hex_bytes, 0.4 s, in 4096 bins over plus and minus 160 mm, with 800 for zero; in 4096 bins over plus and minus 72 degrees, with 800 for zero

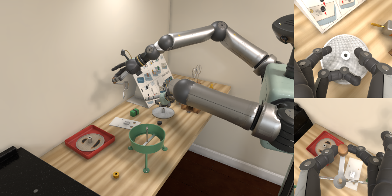R -166 453 1070, -82 58 0, -3 -4 100, 14, tips 0 -17 144, 23 77 145, 0 15 146, -23 78 145. L 94 695 1241, -20 68 70, 98 6 21, 43, tips 0 32 145, 23 -105 127, 0 -30 146, -23 22 98. Camera 771, 0 47 88, 100 1 0

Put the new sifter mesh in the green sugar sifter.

800800800800800800FFF8008008008008008008008008008008008006BB866909800800800A79800800800800800800800800800800800800
